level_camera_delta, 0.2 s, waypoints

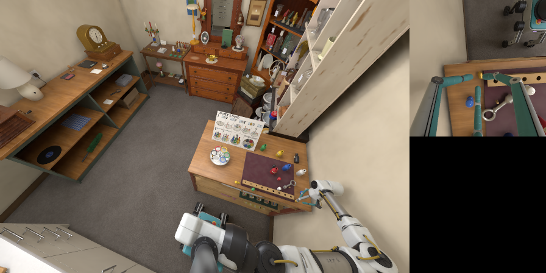R 711 1116 163, -7 99 -8, -62 2 78, 28, tips 0 -20 199, 18 10 199, -18 11 200. Base. Camera 1971, -1 83 55, 100 1 0

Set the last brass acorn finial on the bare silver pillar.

R490512499504482509501t500500500i500500500m500500500 B500500500
